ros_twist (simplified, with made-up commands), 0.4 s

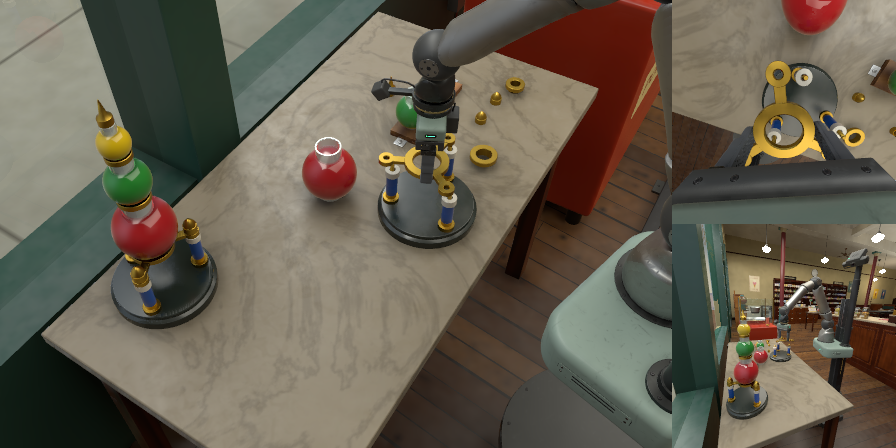R 466 113 183, 0 0 -100, 66 -75 -1, 79. Base. Camera -106 814 1085, 49 -41 -77, -67 -74 -3

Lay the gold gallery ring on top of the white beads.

twist: {linear: {x: 0.039, y: -0.078, z: -0.053}, angular: {x: 0.00, y: -0.01, z: 0.04}}
gripper: {position: 0.069}
cmd_vel: {linear: {x: 0.000, y: 0.000}, angular: {z: 0.000}}
